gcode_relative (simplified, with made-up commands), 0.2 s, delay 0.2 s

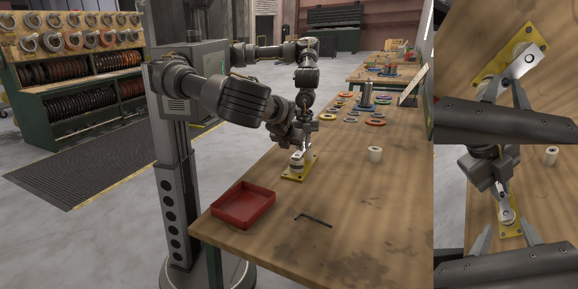R 451 -35 158, 13 69 -71, 98 -18 0, 56. L 474 88 105, 0 0 -100, 93 37 0, 27. Base. Camera 577 -1005 592, -38 83 -40, 92 39 -7

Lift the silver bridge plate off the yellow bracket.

T2 G91 G1 X-1.4 Y4.9 Z18.2 A-2.8 B-1.4 C-1.8 S36.8
